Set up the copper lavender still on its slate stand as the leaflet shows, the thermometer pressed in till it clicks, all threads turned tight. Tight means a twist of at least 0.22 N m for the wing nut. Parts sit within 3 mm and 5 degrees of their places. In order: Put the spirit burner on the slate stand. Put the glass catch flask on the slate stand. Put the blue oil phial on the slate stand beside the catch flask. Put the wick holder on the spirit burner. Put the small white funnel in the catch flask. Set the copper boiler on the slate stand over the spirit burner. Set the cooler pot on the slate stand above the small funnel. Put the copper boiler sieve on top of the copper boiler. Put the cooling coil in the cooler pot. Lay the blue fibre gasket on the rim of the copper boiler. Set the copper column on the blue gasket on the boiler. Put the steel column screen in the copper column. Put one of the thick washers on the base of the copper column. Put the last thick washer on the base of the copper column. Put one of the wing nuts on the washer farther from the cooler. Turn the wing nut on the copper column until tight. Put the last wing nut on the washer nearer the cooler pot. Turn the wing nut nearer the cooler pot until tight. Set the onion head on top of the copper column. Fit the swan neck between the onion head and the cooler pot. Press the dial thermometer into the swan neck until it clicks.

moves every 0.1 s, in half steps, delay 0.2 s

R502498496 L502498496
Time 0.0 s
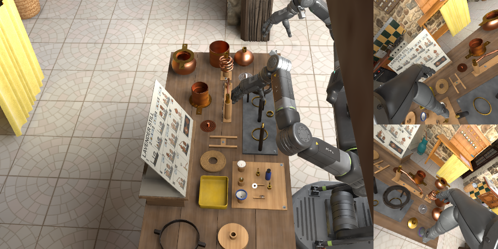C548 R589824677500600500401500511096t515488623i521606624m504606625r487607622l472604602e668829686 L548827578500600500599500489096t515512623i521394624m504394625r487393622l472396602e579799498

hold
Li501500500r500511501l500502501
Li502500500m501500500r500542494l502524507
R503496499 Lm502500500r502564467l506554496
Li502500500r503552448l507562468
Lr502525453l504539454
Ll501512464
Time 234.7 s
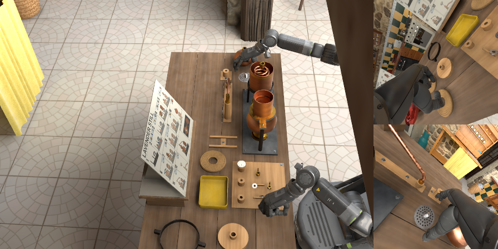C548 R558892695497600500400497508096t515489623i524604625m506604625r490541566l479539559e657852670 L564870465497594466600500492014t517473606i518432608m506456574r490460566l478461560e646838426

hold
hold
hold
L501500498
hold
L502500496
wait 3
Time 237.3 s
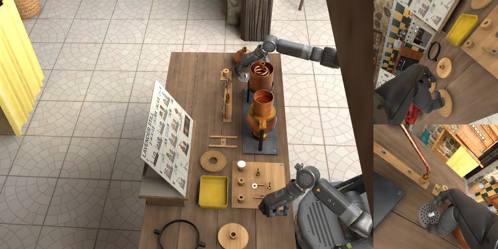C548 R558900694496600500400496508052t515512624i524577625m506582625r490541566l479539559e657855668 L564870465497594466600500492014t517473606i518432608m506456574r490460566l478461560e646838426

Rt500504500i500495500m500495500
Rt500504500i500496500m500495500
Rt500504500i500495500m500495500
Rt500504500i500496500m500495500
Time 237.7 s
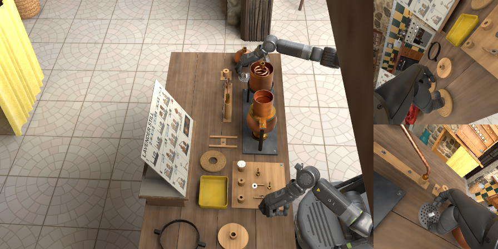C548 R558900694496600500400496508041t515517624i524571625m506576625r490541566l479540559e657855668 L564870465497594466600500492014t517473606i518432608m506456574r490460566l478461560e646838426

Rt500505500i500496500m500495500
Rt500505500i500495500m500495500
Rt500505500m500495500
Rt500505500i500495500m500495500
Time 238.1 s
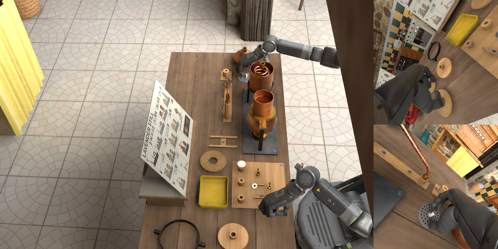C548 R558900694496600500400496508032t515521624i524566625m506570625r490541566l479539559e657855668 L564870465497594466600500492014t517473606i518432608m506456574r490460566l478461560e646838426

Rt500505500i500495500m500495500
Rt500505500i500495500m500495500
Rt500505500i500495500m500495500
Rt500505500i500495500m500495500
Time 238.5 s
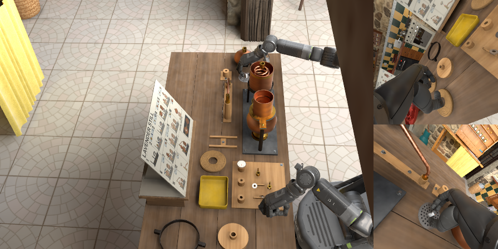C548 R558900694496600500400496508020t515527625i524560625m506564625r490541566l479539559e657855668 L564870465497594466600500492014t517473606i518432608m506456574r490460566l478461560e646838426

Rt500505500i500495500m500495500
Rt500505500i500495500m500495500
Rt500505500m500495500
Rt500501500i499500500m500495500
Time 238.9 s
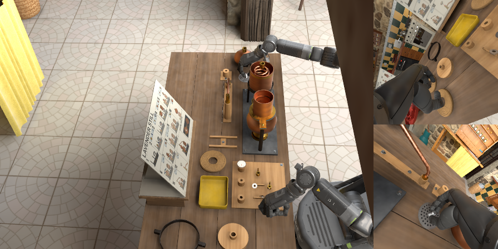C548 R558900694496600500400496508009t515532625i524555626m506557626r490541566l479539559e657855668 L564870465497594466600500492014t517473606i518432608m506456574r490460566l478461560e646838426

Rt500503499i499497499m500499499
Rt501509497i498494498m500497498
Rt501515495i498492497m500495497r500500497l500500497
Rl501500497
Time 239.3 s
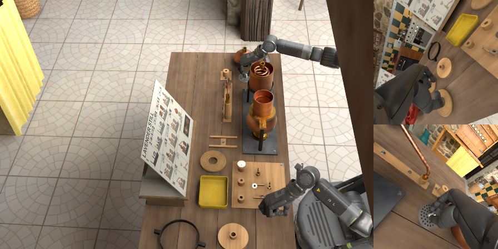C548 R558900694496600500400496508006t515533625i524554626m506555625r490541566l479539559e657855668 L564870465497594466600500492014t517473606i518432608m506456574r490460566l478461560e646838426

Ri498492497m499494497
Rr500500497l501501498
Rt502514496l500500498
Rr500500497l500500498
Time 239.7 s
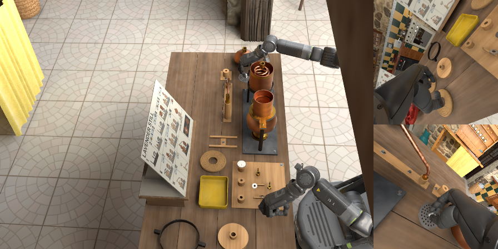C548 R558900694496600500400496508005t515534624i524553626m506555625r490541562l479540556e657855668 L564870465497594466600500492014t517473606i518432608m506456574r490460566l478461560e646838426

Rt502515495m500493497r500500497l500500498
Ri498492497l500501498
R501490498r500501497l500501498
R501478498t502516495l500501498
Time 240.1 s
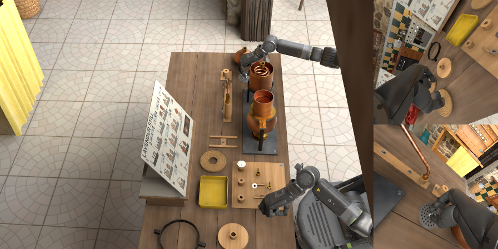C548 R558900694496600500400496508004t515535624i524553626m506555625r491541559l479540553e657855668 L564870465497594466600500492014t517473606i518432608m506456574r490460566l478461560e646838426

R501456498i498491497
R502430496m500492496r499501499l500501499
R504404493500498500500t502517494i498490496
R502390488500496500500r499501499
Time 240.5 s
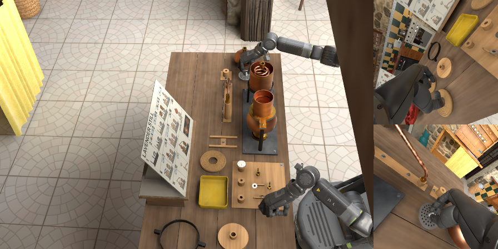C548 R558889694496600501400496508004t515535624i524553626m506555625r490542557l478542551e657852670 L564870465497594466600500492014t517473606i518432608m506456574r490460566l478461560e646838426

R503386481500494500500m499491496r500501499
R503382477500494500500i497492497
R502382470500494500500
R504386462500494500500
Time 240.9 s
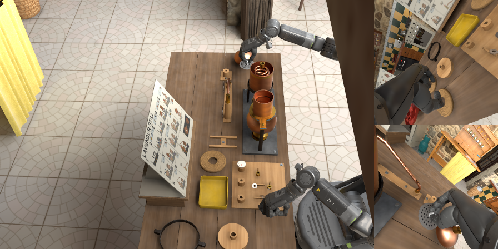C548 R558869691496600501400496505004t514535624i525552626m506555626r490543556l478542551e657844675 L564870465497594466600500492014t517473606i518432608m506456574r490460566l478461560e646838426

R505392451498494499500
R506396442498492499500
R506402433500492500500
R507410427500492500500
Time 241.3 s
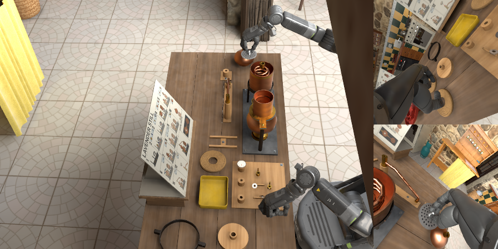C548 R559844680496600500400496499004t514535624i524553626m506555626r490543556l478542551e654834678 L564870465497594466600500492014t517473606i518432608m506456574r490460566l478461560e646838426

R508418416500492500500
R507426409498492499500
R508436403498492499500
R508444394499492502500
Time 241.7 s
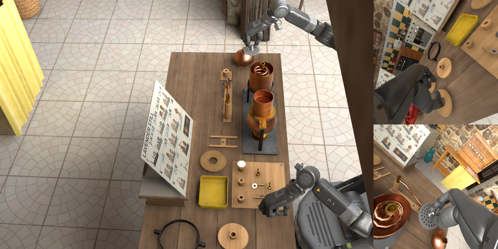C548 R560830665497600500400497494004t514535624i524553626m506555626r490543556l478542551e648828678 L564870465497594466600500492014t517473606i518432608m506456574r490460566l478461560e646838426

R508456391499492502500
R509464389500492500500
R509468387500492500500e444488473
R510472386498494499500e451474477
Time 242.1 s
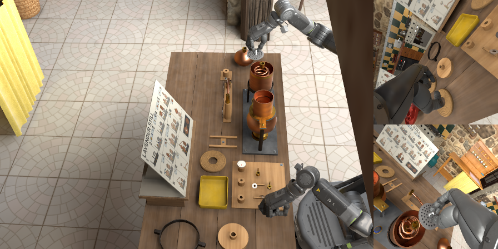C548 R562820640496600500401496488004t514535624i524553626m506555626r490543556l478542551e636827673 L564870465497594466600500492014t517473606i518432608m506456574r490460566l478461560e646838426

R511476384498494499500e455464479
R510482386500494500500e452466475
R511490384500494500500e451470469
R511500384497496501500e452474466
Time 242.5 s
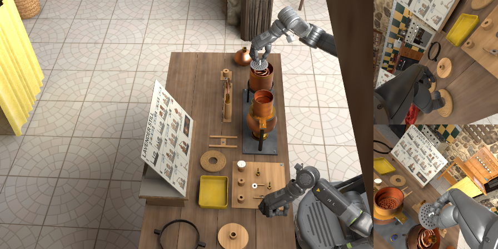C548 R564816616496600501401497484004t514535624i524553626m506555626r490543556l478542551e626820668 L564870465498594466600500492014t517473606i518432608m506456574r490460566l478461560e646838426

R510514395497496501500e458482464
R509532410t504517494i498491496m499491495e461502462
R508544434e475516471
R504556462e496526491
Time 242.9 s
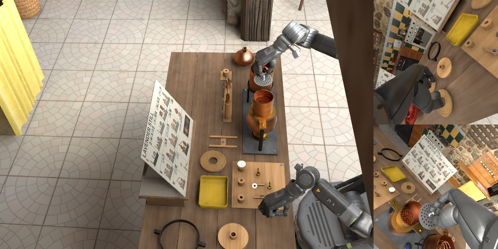C548 R565819597496600500402496482004t514535624i524553626m506555626r490543556l478542551e617817660 L564870465497594466600500492014t517473606i518432608m506456574r490460566l478461560e646838426

R503550486
R504536497
R502518501
R502506501
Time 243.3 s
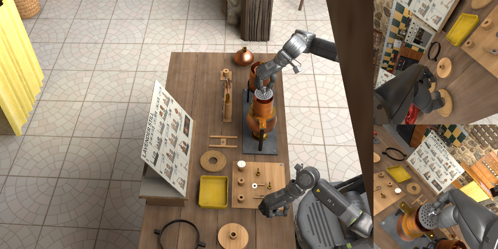C548 R566830591496600499402496482003t516535624i525552625m505555625r490543556l478542551e617822660 L564870465497594466600500492014t517473606i518432608m506456574r490460566l478461560e646838426

Rt501516495
R503498499
hold
hold
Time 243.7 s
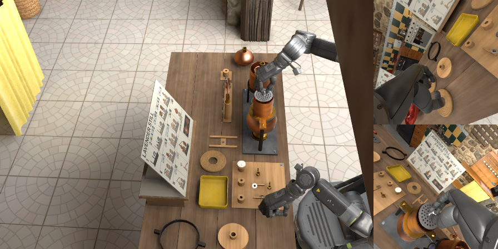C548 R566831591496600499402496482003t516536624i524552625m505555625r490543556l478542551e617822660 L564870465497594466600500492014t517473606i518432608m506456574r490460566l478461560e646838426

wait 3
R504498502
hold
R504498502
Rt500516494
hold
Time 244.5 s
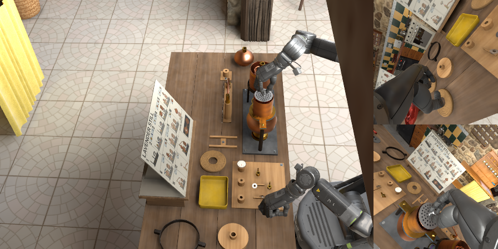C548 R566831591496600499402496482003t516536624i524552625m505555625r490543556l478542551e617823660 L564870465497594466600500492014t517473606i518432608m506456574r490460566l478461560e646838426

hold
R504498502
R504500500
R504504500
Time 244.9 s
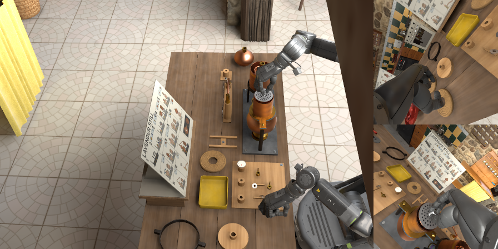C548 R566831591496600499402496482003t515536624i524552625m505555625r490543556l478542551e618823660 L564870465497594466600500492014t517473606i518432608m506456574r490460566l478461560e646838426

R504506500
R504508500
R503508499
R502508501
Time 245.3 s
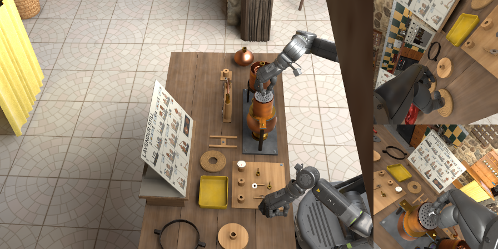C548 R566833591496600499402496482003t515536624i524552625m505555625r490543556l478542551e618823661 L564870465497594466600500492014t517473606i518432608m506456574r490460566l478461560e646838426

R502508501
R502508501
R503508499
R503508499
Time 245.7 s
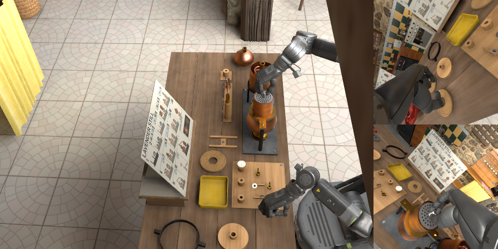C548 R566835592496600499402496482003t515536624i524552625m505555625r490543556l478542551e619824661 L564870465497594466600500492014t517473606i518432608m506456574r490460566l478461560e646838426

R503508499
R504508502
R504508502
R502508501
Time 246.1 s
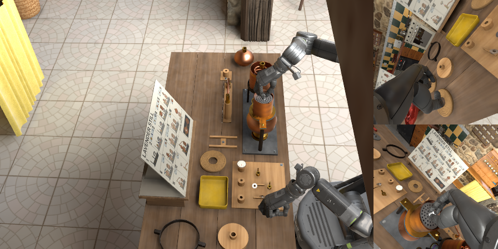C548 R566837591496600499402496482003t515536624i524552625m505555625r490543556l478542551e620825661 L564870465497594466600500492014t517473606i518432608m506456574r490460566l478461560e646838426

R502508501
R502508501
R503508499
R503508499
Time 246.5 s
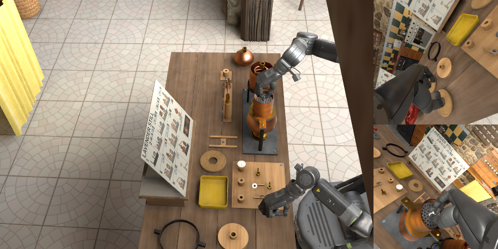C548 R566840592496600499402496482003t515536624i524552625m505555625r490543556l478542551e621826662 L564870465497594466600500492014t517473606i518432608m506456574r490460566l478461560e646838426

R503506499
R502502501
R502502501
hold
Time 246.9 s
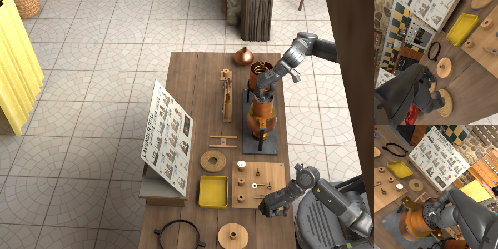C548 R566841591496600499402496482002t515536624i524552625m505555625r490543556l478542551e621827662 L564870465497594466600500492014t517473606i518432608m506456574r490460566l478461560e646838426

R502498501
hold
Rt499516494
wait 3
Rt500514495i497493497
Rt500507498i499497499m500496498
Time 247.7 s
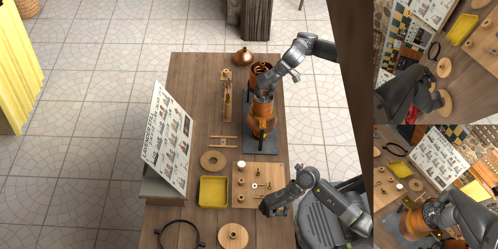C548 R566841592496600499402496482004t514535624i525552625m505556625r490543556l478542551e621827662 L564870465497594466600500492014t517473606i518432608m506456574r490460566l478461560e646838426

Rt500499500i501500500m500501500
Ri501501500
Rt500498500i500502500m500502500
Rt500498500i500503500m500502500
Rt500496500i500504500m500504500
Rt500493500i500512500m501509500r500500503l501498502
Rt500496500i499511500m501507500r500499504l500499503
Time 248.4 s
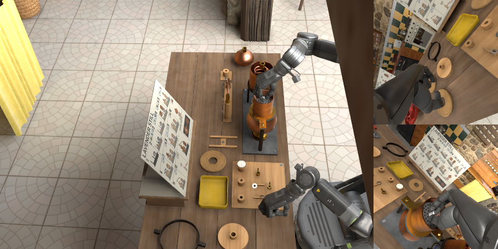C548 R566841592496600499402496482010t514532624i525555625m505559625r490543556l478542551e621827662 L564870465497594466600500492014t517473606i518432608m506456574r490460566l478461560e646838426

Ri499508500r500498507l501498506
Rt501500500r500499504l500499504
Rm501501500r500500504
Rr500500502l500500502
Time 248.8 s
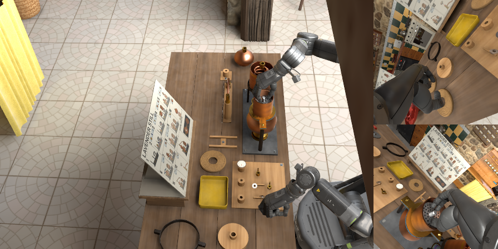C548 R566841592496600499402496482022t515528624i524566625m506565625r490541562l479540557e621827662 L564870465497594466600500492014t517473606i518432608m506456574r490460566l478461560e646838426

Rm501501500r500500502
Rm501502501r500500502
Rm500502501r500500502l500500501
R503494499
R503484499r500499501l500500501
R503470499
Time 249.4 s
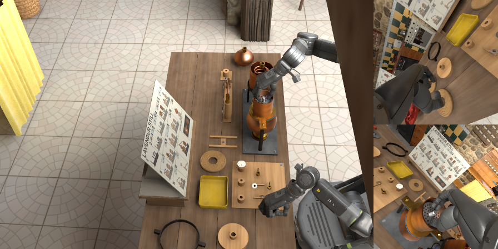C548 R566841592496600499402496482023t515528624i524566625m507566625r490541566l478539559e621827662 L564870465497594466600500492014t517473606i518432608m506456574r490460566l478461560e646838426

R504454497m500499500
R506446492
R516452479503500499500
R529466461e465474468
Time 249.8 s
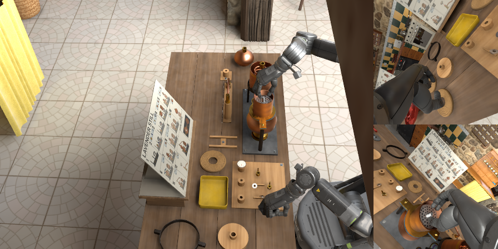C548 R567831590496600499402496482023t515528624i524566625m507566626r490540566l478540559e618824660 L564870465497594466600500492014t517473606i518432608m506456574r490460566l478461560e646838426

R545486440505500498500e463460467
R552506428508500497500e462448464
R544522424510500498500e462450457
R531538428508500497500e463458449
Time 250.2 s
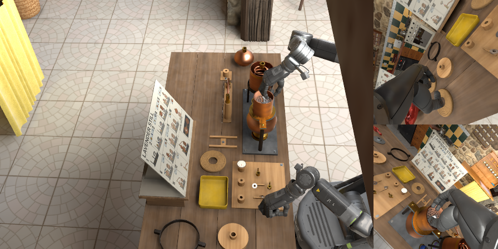C548 R574830580497600503402498482023t515528624i524566625m507565626r490540566l478540559e610816653 L564870465497594466600500492014t517473606i518432608m506456574r490460566l478461560e646838426

R508558429510500498500e461484441
R488572433510500498500e462512430
R474582434511500497500e466528428
R465584441513500498500
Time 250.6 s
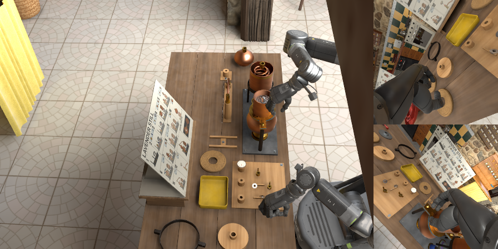C548 R577841565499599511402501482023t515528624i524566625m507565626r490540566l478540559e602812641 L564870465498594466600500492014t517473606i518432608m506456574r490460566l478461560e646838426

R459586445513500498500
R455584449512500499500
R451584452512500499500
R449584455510500498500
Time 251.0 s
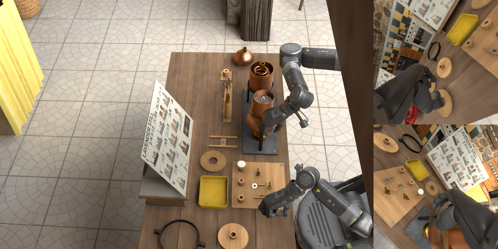C548 R567861551501598521402505483023t515528624i524566625m507565626r490540566l478540559e597819626 L564870464497594466600500492014t517473606i518432608m506456574r490460566l478461560e646838426

R448582457507500499500e491528439
R450576462506500501500
R457562470506500501500e501532451
R466548480e505532460
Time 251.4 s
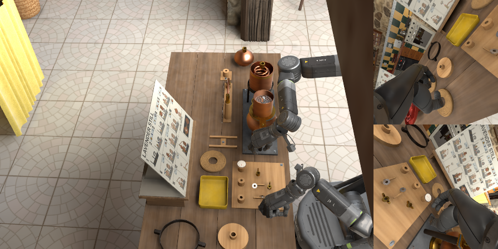C548 R557877543503596527402507483023t515528624i524566625m507565626r490540566l478540559e595826613 L564871464498594466600500492014t517473606i518432608m506456574r490460566l478461560e646839426

R478532486
R488516493500500500500
R496506500
R499500502
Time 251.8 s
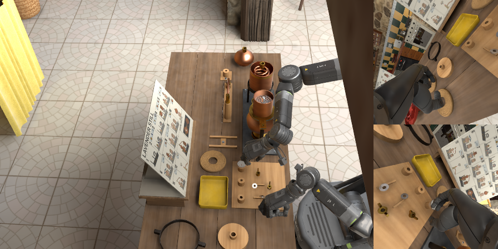C548 R552884540503595530402508483023t515528624i524566625m507565626r490540566l478540559e596830607 L564870464497594466600500492014t517473606i518432608m506456574r490460566l478461560e646838426

R501498503499500502500
hold
hold
Rt500498500i500503501m500499499
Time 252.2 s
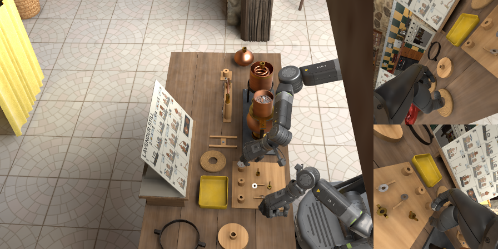C548 R552885540503596529402508483023t515528624i524566625m507565626r490540566l478540559e596830607 L564870464497594466600500492014t517473606i518432608m506456574r490460566l478461560e646838426

Rt499488502i498514503m499489490
Rt500474502i496527502m499481473
Rt500466499i493533498m499479461
Rt501471497i494526496m501491463
Ri495514496m501498479
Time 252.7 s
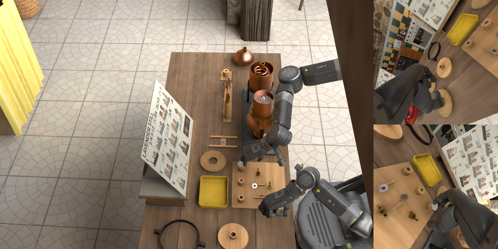C548 R552885540503596529402508483055t515500626i519596627m506544592r490540566l478540559e596830607 L564870464497594466600500492014t517473606i518432608m506456574r490460566l478461560e646838426

Rm501499491
Rm500499495
Rm500500496
Ri500503499
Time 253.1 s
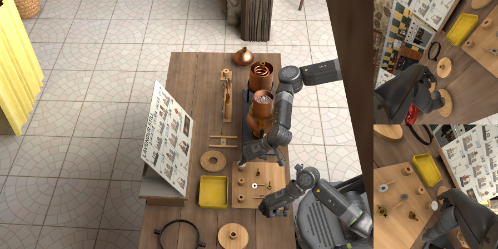C548 R552885540503596529402508484069t515488623i515602625m506543577r490540566l478540559e596830607 L564870464497594466600500492014t517473606i518432608m506456574r490460566l478461560e646838426

hold
hold
hold
hold
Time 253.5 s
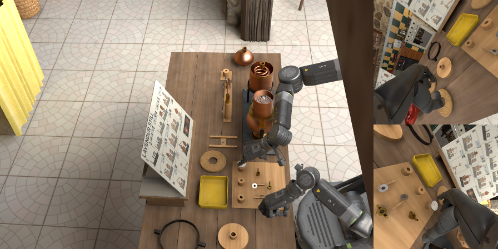C548 R552885540503596529402508484071t515488623i515605624m506544574r490540566l478540559e596830607 L564870464497594466600500492014t517473606i518432608m506456574r490460566l478461560e646838426

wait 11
R502492496t500507502i500498501
R505488487t500512501i500492501
R509492466t500515500i500488501
R513504446t500511498i500488499
R517516430t500509493i500488491
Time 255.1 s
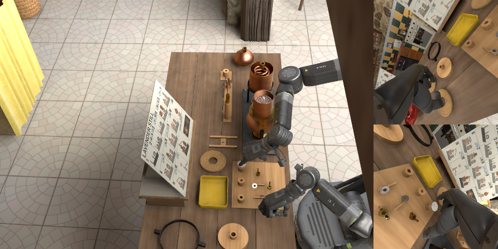C548 R553884535503596529402508484052t516501624i515594625m506544574r490540566l478540559e596830603 L564870465497594466600500492014t517473606i518432608m506456574r490460566l478461560e646838426

R518526423t500511486i500487484
R514530435t500511485i500489484
R509532453t501510488i501490490
R500530479t501511495i501490497
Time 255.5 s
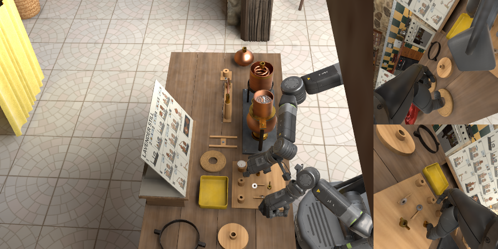C548 R555889521503595530402508484033t516513612i516579611m506544574r490540566l478540559e598833588 L564871464498594466600500492014t517473606i518432608m506456574r490460566l478461560e646838426

R493528501t501508498i501495500e503506490
R492522511t500504499i500495500
R492514511i500497500
R496506507
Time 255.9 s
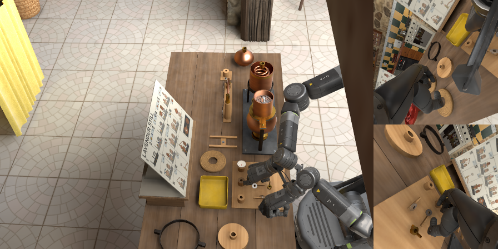C548 R554895519503595530402508484018t517523606i517570608m506544574r490540566l478540559e599835585 L564870465497594466600500492014t517473606i518432608m506456574r490460566l478461560e646838426

R500500504t500501500
Rt501500500i500498499
Rt501504499i501494498m500500498r500500498l501500499
Rt500501500i500499500m500500499r499500500l501500500
Rt500504499i501497499m500500499r500500499l501500499
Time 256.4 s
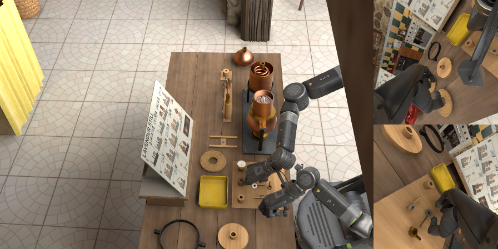C548 R553896520503596529402508484016t517524606i517566607m506544574r490540566l478540559e599835586 L564870464497594466600500492014t517473606i518432608m506456574r490460566l478461560e646838426

Rt500501501i500503501m500500501r500500501l500500501
hold
hold
R501508503
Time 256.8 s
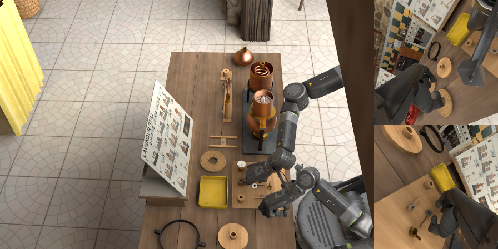C548 R553896520503596529402508484013t517527606i518567608m506544574r490540566l479539560e599835586 L564870464497594466600500492014t517473606i518432608m506456574r490460566l478461560e646838426

R503520504
R503530504
R501532503
R501526503
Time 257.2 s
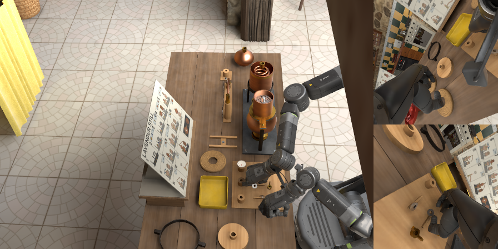C548 R553901520503595530402508484014t517527607i518567608m506544574r490540566l479540560e600837585 L564870464497594466600500492014t517473606i518432608m506456574r490460566l478461560e646838426

R503516504
R501506503
hold
R502498501
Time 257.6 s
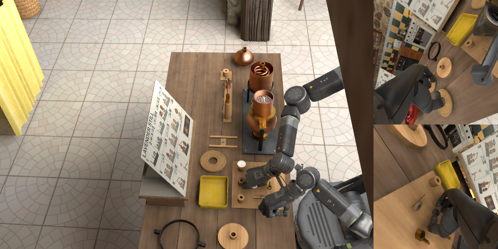C548 R553904520503596529402508484014t517527607i518567608m506544574r490540566l479540560e601840585 L564870464497594466600500492014t517473606i518432608m506456574r490460566l478461560e646838426

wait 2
Rt500505500i500495500
hold
Ri500495500
Rt500501500i500495500
